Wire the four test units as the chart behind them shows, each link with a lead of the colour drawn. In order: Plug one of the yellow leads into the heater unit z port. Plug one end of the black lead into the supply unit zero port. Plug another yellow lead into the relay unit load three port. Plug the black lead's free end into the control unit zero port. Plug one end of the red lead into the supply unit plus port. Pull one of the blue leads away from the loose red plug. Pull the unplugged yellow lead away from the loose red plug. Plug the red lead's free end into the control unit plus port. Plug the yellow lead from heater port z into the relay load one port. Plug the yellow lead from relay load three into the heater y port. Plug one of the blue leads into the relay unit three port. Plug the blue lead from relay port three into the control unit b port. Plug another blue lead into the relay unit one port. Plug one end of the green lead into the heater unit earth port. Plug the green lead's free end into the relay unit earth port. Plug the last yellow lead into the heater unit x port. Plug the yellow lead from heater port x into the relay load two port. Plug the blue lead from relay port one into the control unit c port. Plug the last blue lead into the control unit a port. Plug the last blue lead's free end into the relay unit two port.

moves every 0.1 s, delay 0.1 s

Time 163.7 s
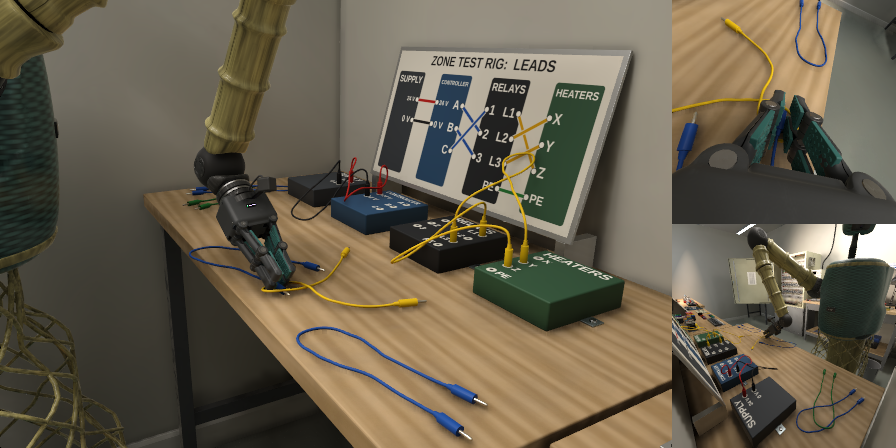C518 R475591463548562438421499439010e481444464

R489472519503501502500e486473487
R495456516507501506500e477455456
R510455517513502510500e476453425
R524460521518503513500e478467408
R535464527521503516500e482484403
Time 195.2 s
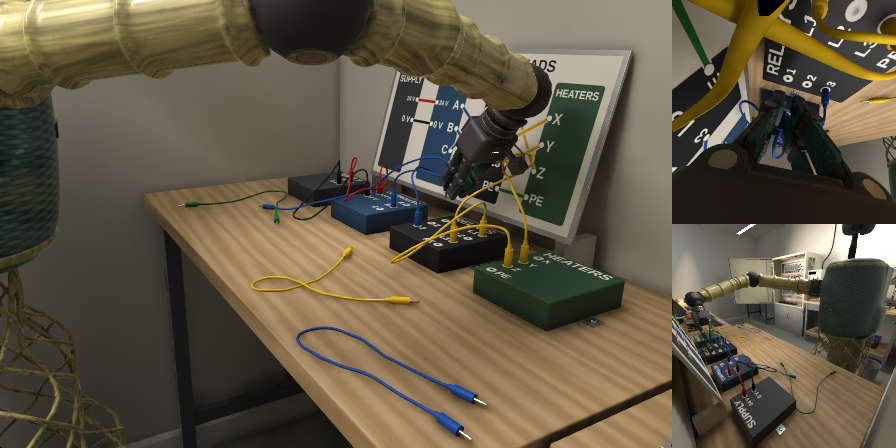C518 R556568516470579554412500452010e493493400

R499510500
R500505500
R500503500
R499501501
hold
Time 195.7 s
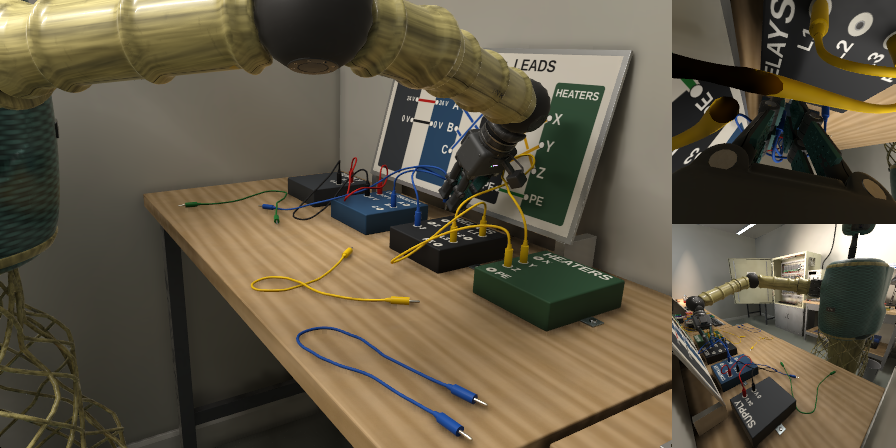C518 R556573516470579554412500452010e493495400

hold
hold
R502504501500499500500
R503509502
R502511502
R500509501
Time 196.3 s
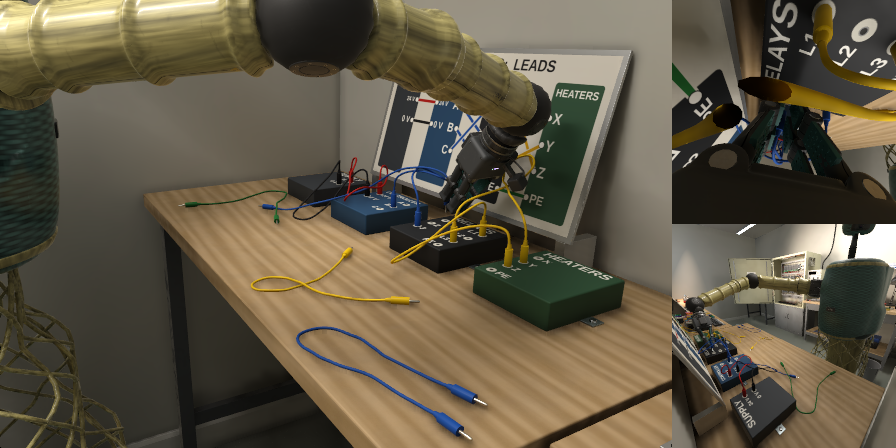C518 R556575517470579554413500451010e494497402

R499507500e501507500
R499505500
R500504500
R500503500
hold
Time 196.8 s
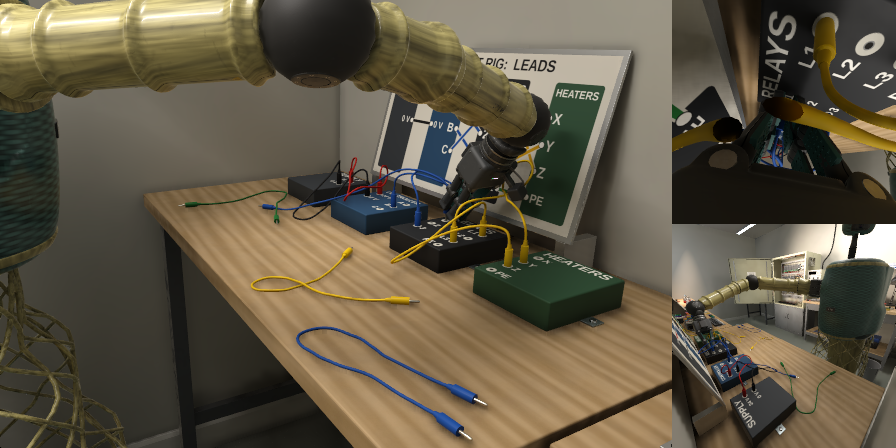C518 R556579517469579554413500451010e494499402

hold
R500502501
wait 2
R500499501500500500500
R500496500
R499496500501500500500
R497498501
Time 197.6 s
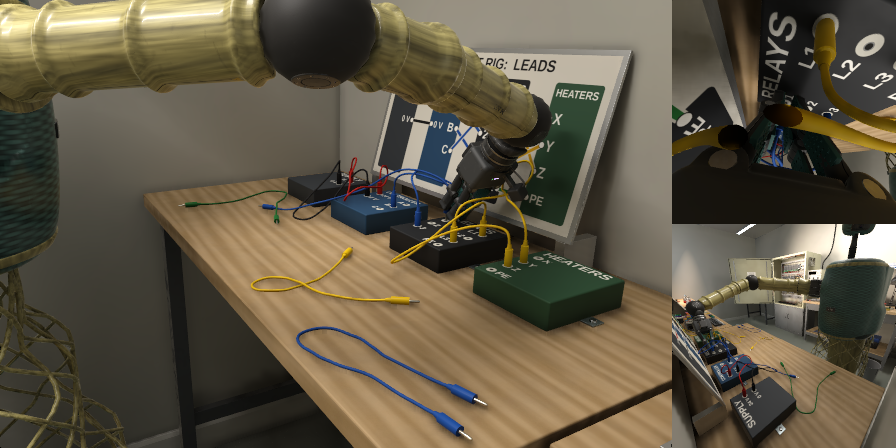C518 R557579517469578554413500451010e494499402

R498500501501500500500
hold
R500502500
R499503500
R499504501
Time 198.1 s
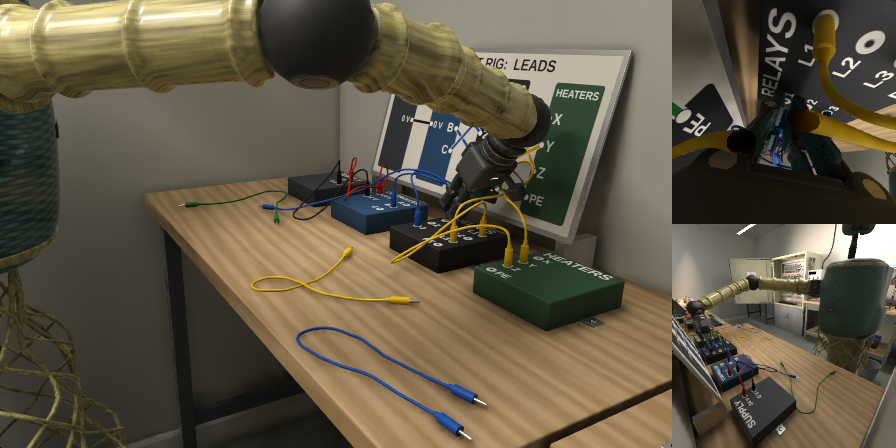C518 R556579517469578555413500451010e494499401

R499504501
hold
hold
hold
hold
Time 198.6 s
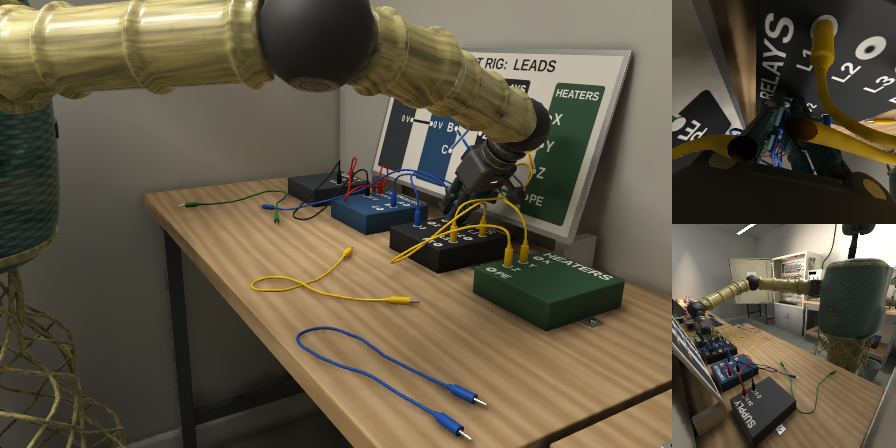C518 R556580517469577555413500451010e494500401

R500501501495500497500
R500501501489500494500
R499501501485500492500
R499501500483500491500
R499501500481500490500e501471521
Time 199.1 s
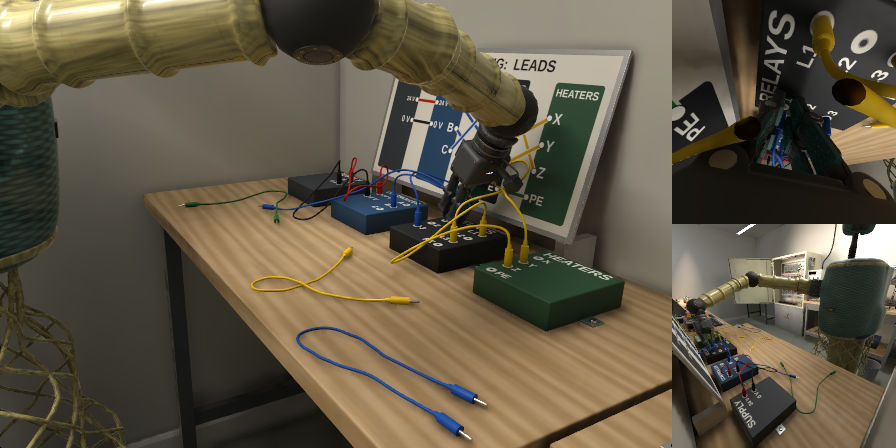C518 R556580517476587542413500451011e494493405

R499501501481500489500
R499501501482500490500
R499503501485500492500
R500507500491500496500
R500511500
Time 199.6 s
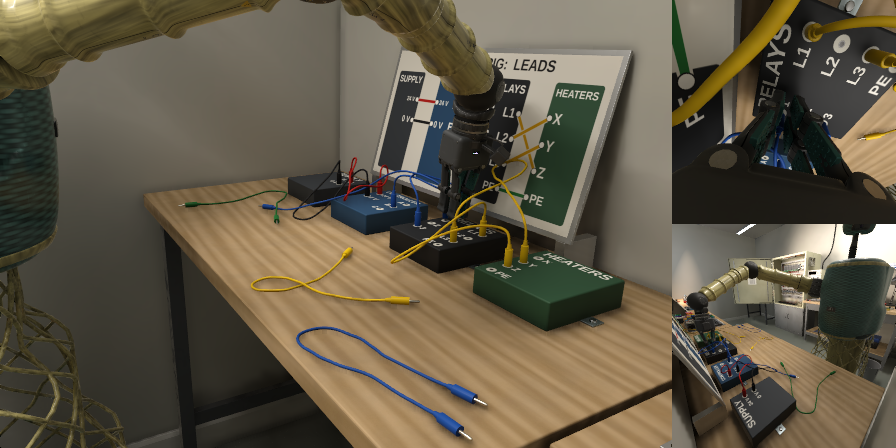C518 R556579517492599515413501451010e494478417

R500514499
R500515500
R500512500
hold
R500507500
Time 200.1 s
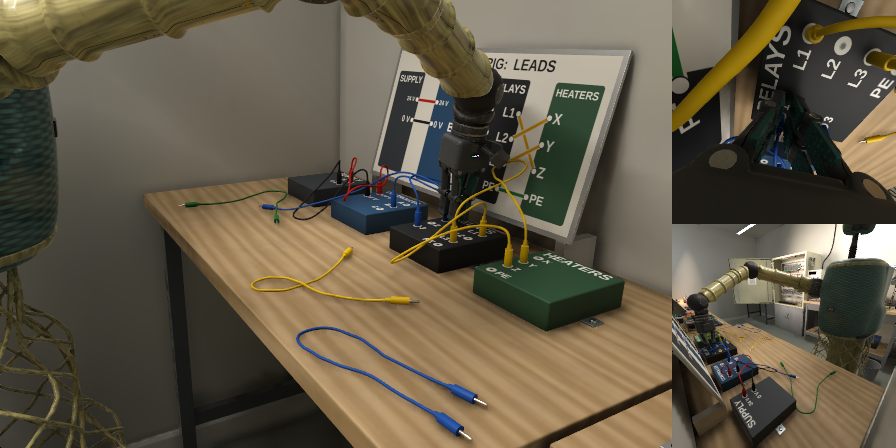C518 R556580517492598515413501451010e495478418

R499503500
hold
R499502501
hold
hold
R499501501499500500510
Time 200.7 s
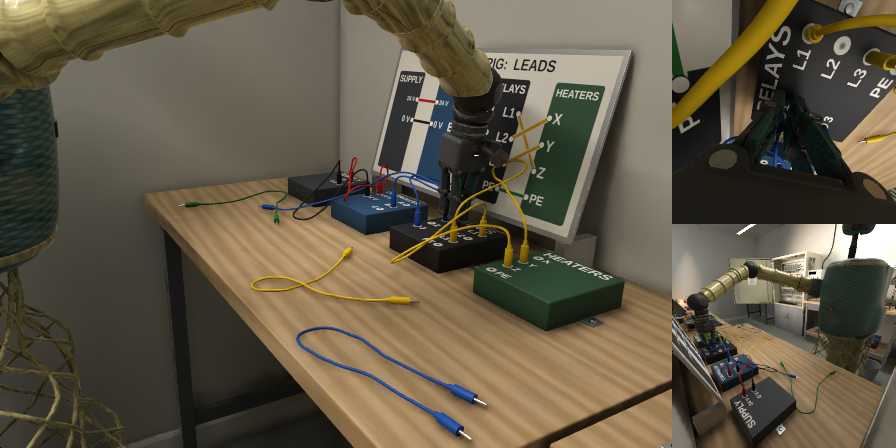C518 R556580517492599514413500451010e495478418

R499500501499500500508
hold
R500496500500500500508
R502486497
R503474493e496492491
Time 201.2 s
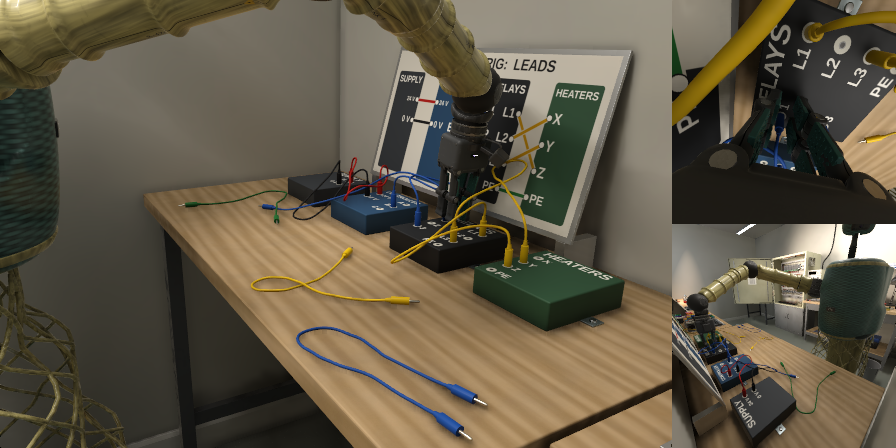C518 R556580517492599514413500451019e495477419

R502460491e493485488
R498450492499500499500e491478489
R485448502497502498500e489470494
R469454514495503498500e488467501
R455469523495505498500e489469507
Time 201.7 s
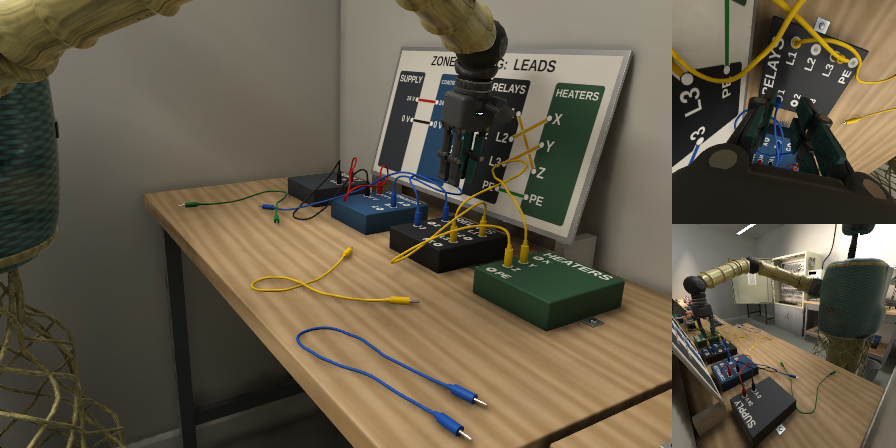C518 R555559514494599513412501452028e490467413

R448483529496507499500e491473511
R445493530497508499500e492475516
R445498531497509499500e493476521
R444499531495509499500e492475529
R444498531492508498500e491472538
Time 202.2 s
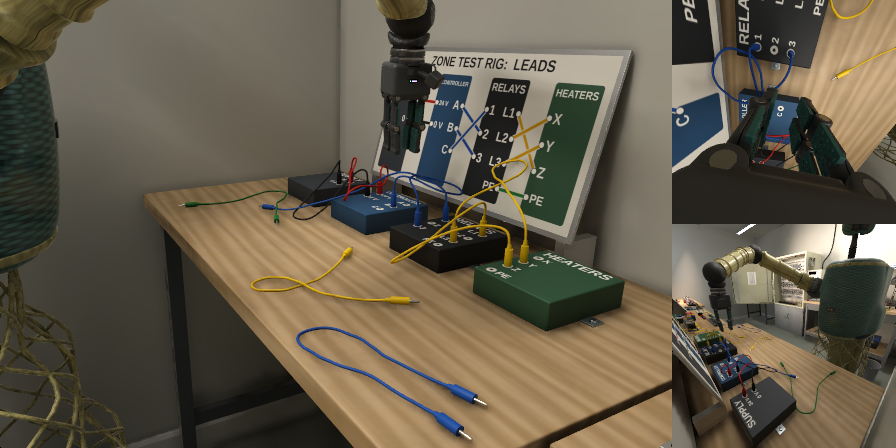C518 R528550529499600506407501464028e485452420

R444498530489508498500e489471548
R445498530487508497500e487473556
R446499529483507496500e487480565
R448499528479506496500e483482576
R453498526476505496500e477485582
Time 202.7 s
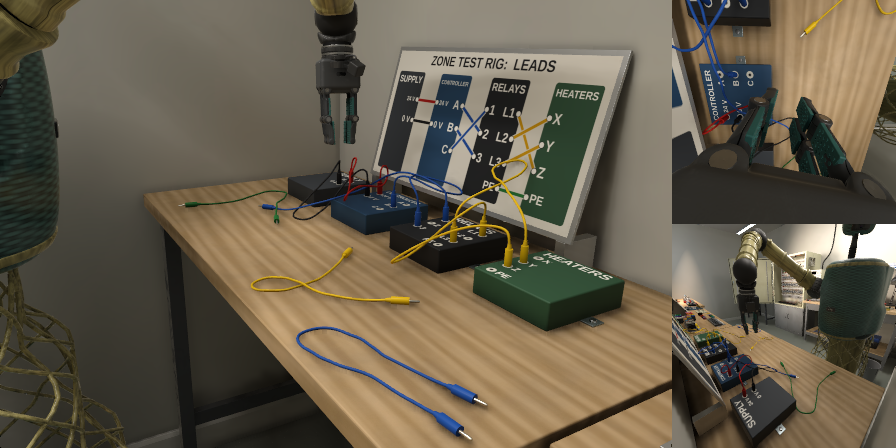C518 R498549545504599484402501478028e479438447

R458498523475504496500e474491582
R460500520474503496500e472499582
R462504519473502496516e471507582
R465519517474502496500e475521578
R471537513477502497500e483535571
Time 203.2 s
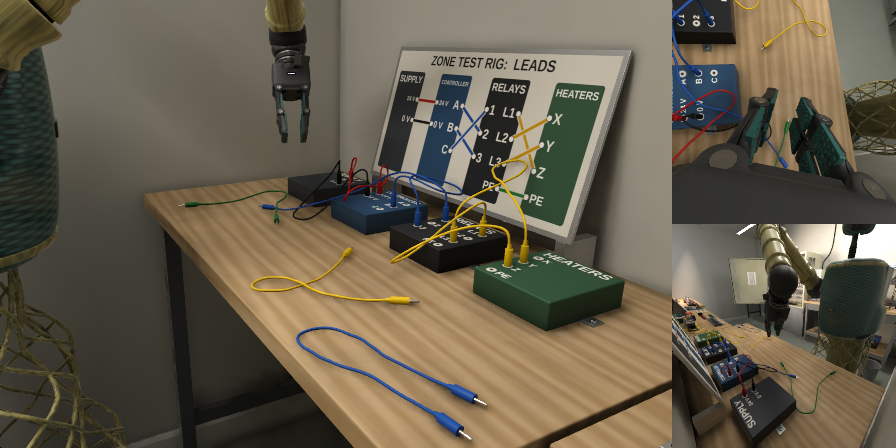C518 R475549557509580441401500485028e465434491

R482553506484502498500e494543554
R493560500492502499500e503543536
R498555497497501500500e507539523
R499546497499500500500e507531515
R499534498e505523510
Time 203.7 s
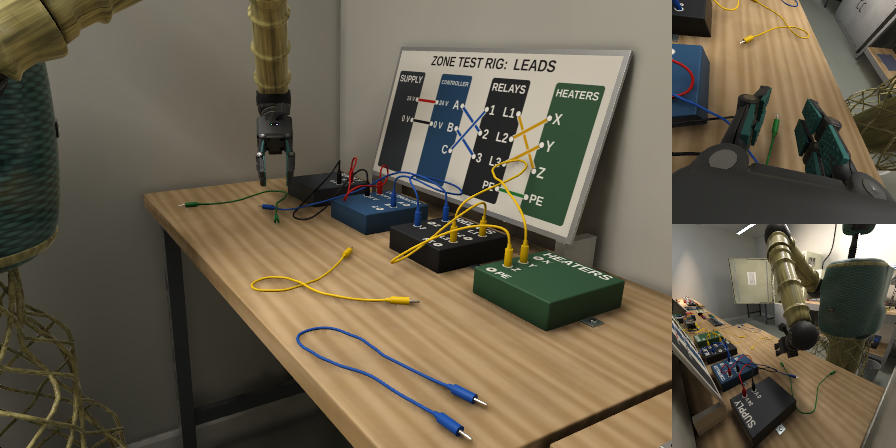C518 R467575559509562422401500488044e462455517

R500522498500500500500
R500511499
R500504499
hold
hold
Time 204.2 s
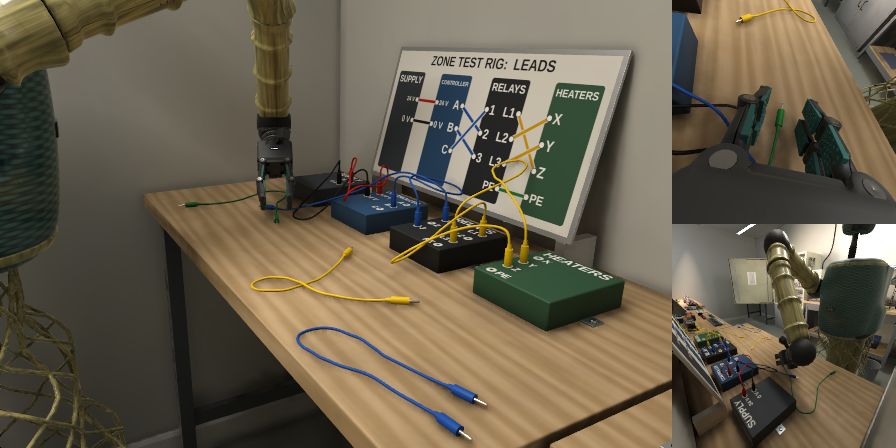C518 R466586559509562422401500488044e464463520

hold
hold
R500506497500498499484
R501511493500496499500
R501512493
R500509496500499500500
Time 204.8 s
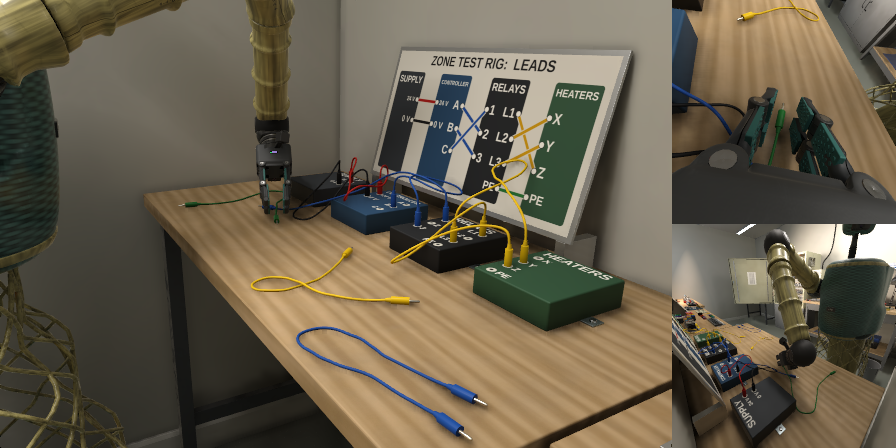C518 R467588557512562422401501485028e464463521

R499506497
R499504498
R500502499
R500502499500500500491
hold
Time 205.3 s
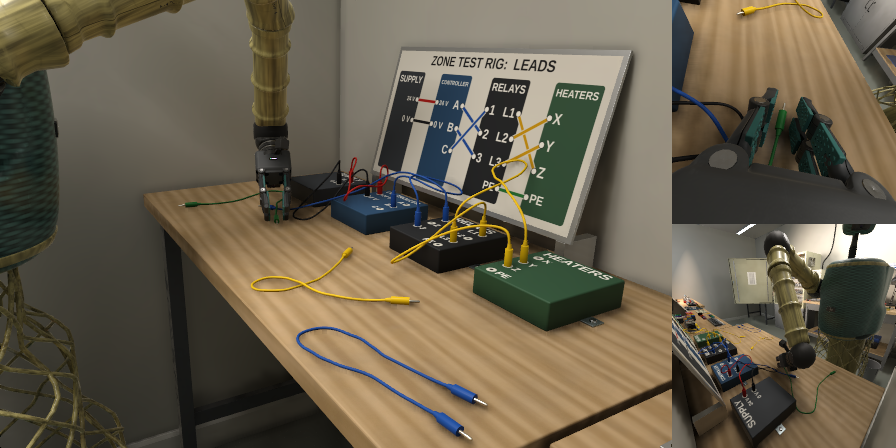C518 R466591556512562422401501485028e464464521

hold
R501502499
R501502499500500500491
R501502499500499500491
R501502499500500499488
